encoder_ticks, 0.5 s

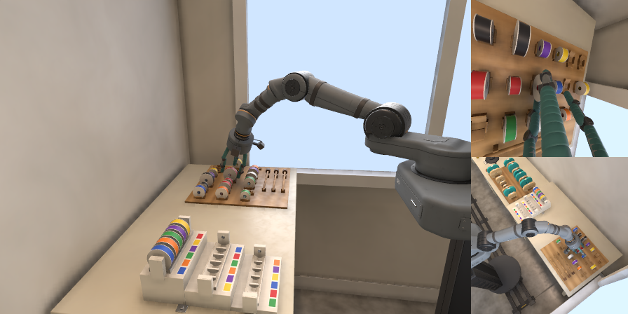R joints 36 -9 65 63 -34 32 -71, 706 -420 54, 30 -38 -88, 76 -46 46, 69. Torso joints 749. Base. Camera 433 858 556, 19 -93 -32, -98 -19 -3
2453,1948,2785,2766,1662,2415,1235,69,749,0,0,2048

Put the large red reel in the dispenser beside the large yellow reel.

2424,1926,2654,2865,1640,2471,1263,64,749,0,0,2048
